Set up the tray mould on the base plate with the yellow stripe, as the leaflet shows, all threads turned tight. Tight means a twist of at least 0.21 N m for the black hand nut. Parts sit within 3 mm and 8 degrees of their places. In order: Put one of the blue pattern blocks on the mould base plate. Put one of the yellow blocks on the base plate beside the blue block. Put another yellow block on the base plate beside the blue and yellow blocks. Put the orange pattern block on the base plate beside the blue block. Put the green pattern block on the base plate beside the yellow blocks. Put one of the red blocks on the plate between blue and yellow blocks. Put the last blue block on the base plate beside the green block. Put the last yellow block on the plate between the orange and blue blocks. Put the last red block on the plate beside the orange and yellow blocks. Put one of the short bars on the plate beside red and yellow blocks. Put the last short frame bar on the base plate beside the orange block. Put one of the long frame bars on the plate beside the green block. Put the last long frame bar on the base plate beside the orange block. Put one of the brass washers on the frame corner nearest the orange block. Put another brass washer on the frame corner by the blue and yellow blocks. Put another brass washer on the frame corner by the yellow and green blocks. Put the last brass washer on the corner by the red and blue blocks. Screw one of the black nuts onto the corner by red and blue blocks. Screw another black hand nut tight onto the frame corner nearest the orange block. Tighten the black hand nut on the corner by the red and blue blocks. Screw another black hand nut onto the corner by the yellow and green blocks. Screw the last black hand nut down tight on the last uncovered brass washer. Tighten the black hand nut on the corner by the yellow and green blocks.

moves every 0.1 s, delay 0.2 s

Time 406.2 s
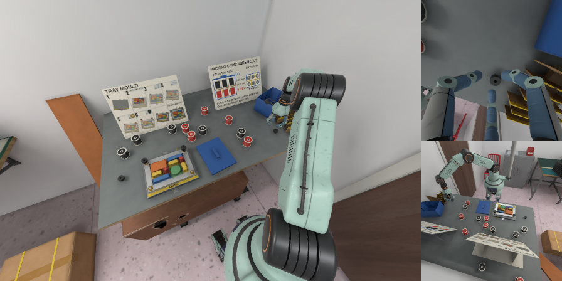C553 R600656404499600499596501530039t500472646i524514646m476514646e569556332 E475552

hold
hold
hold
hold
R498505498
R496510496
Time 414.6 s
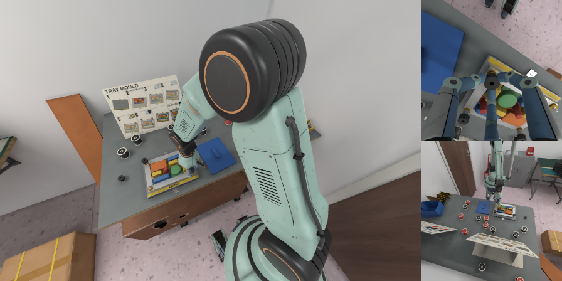C553 R474656328500600500405500470024t500480646i518509646m482510646e510522293 E475552

R500500500500557500500
R500500501500558500500
R500500501500558500500
R500500500500557500500
R500500500500558499500
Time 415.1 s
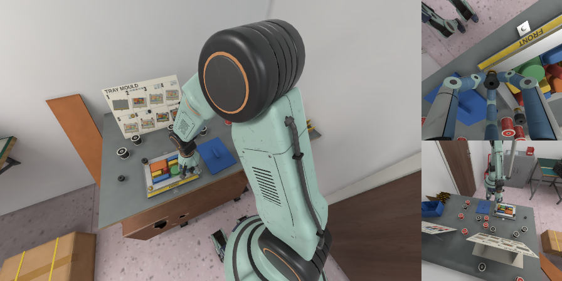C553 R474656328501600500429500571024t500480646i518508646m483509646e510522293 E475552

R500500500500557499500
R500500500501558500500
R500500500501557500500
R500500500501557500500
R500500500500558500500
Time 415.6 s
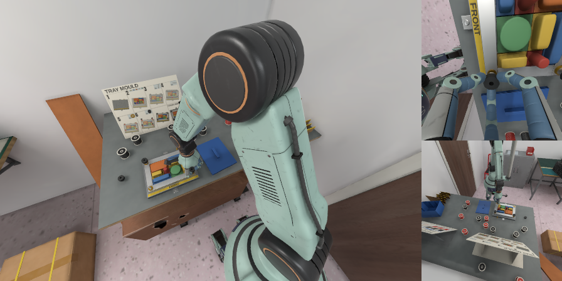C553 R474656328501600499530500595024t500480646i518508646m482509646e510522294 E475552

R500500500500558500500i488495494m512489492
R500500500500559499500
R500500500501557499500
R500500500501557499500
R500500500501553500500
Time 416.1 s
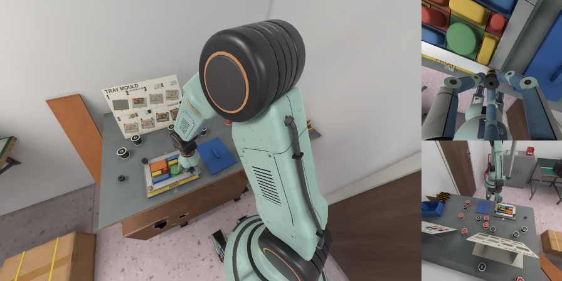C553 R474656328500600499599500517024t500480646i517509645m482509646e510522294 E475552

R500500500500533500500
R500500500500512500500
Rt500509496i491495496m511491494
Rt500507497i494496497m509493495
R500500500500500500500t500506498i495497498m507495497
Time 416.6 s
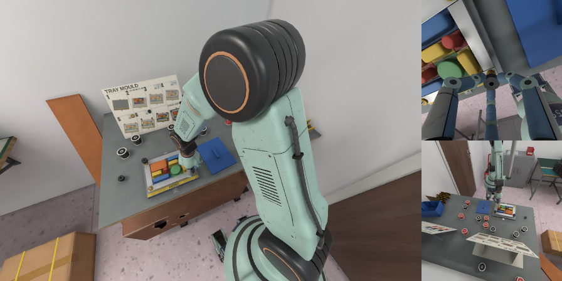C553 R474657328500600500585500447024t500480646i517509645m482509646e510522294 E475552

Rt500502499i498499499m503498499
Rt500499500i501500500m499500500
Rt500497500i502501500m497501500
R500500500500495500500i502501500
R500500500500475500500
R500500500500455500500i501501500m499501500
R500500500500445500500t500499500i502502500m499502500
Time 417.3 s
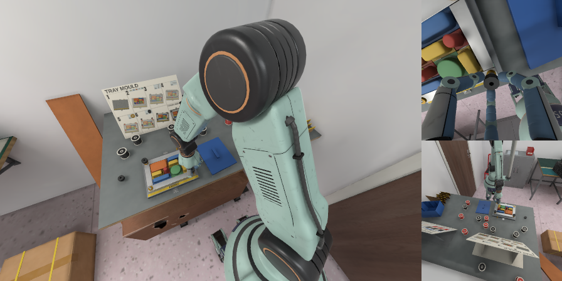C553 R474656328500600500589500454030t500476646i520510646m479510646e510522293 E475552

R500500500499442500500t500498500
R500501500499442500500
R500501500500442501500m500501500
R500500500500441501500
R500500500500443500500i501500501
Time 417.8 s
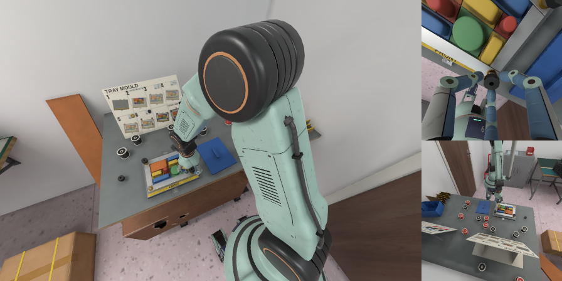C553 R474657328500600500584500554035t500474646i522512646m478512646e510522294 E475552

R500500500499443500500t500500501
R500500500499441500500
R500500500500441500500
R500501500500442500500
R500501500499443500500
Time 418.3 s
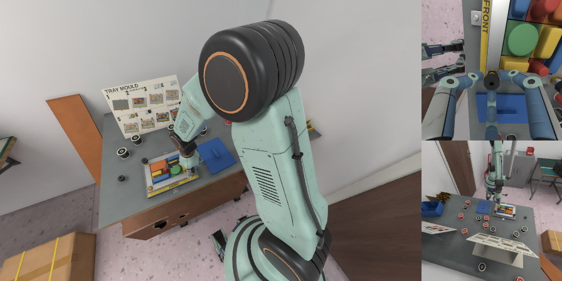C553 R474657328500600500490500599035t500474647i523513647m478513646e510522294 E475552

R500500500499442500500
R500500500499442501500
R500500500500442501500
R500500500500442500500
R500500500500441500500
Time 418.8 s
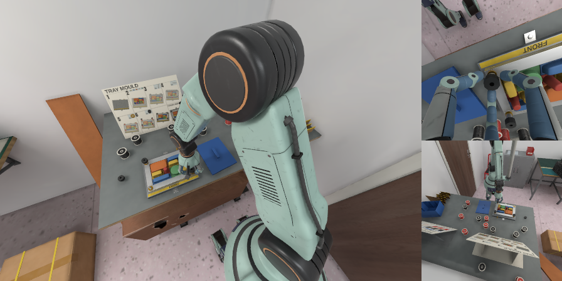C553 R474657328500600500411500546035t500474647i523513647m478513646e510522294 E475552

R499500500499443500500
R500500500499442500500
R500500500500442500500
R500500500500441501500
R500500500500442501500
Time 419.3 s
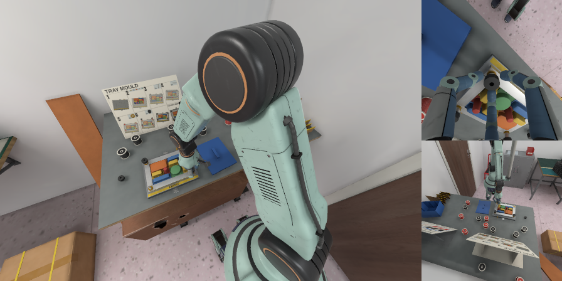C553 R474657328500600499425500433035t500474647i523513647m478513646e510523294 E475552

R500500500500441500500
R500500500500441500500
R500500500499445500500
R500500500500458500500
R500500500500471500500
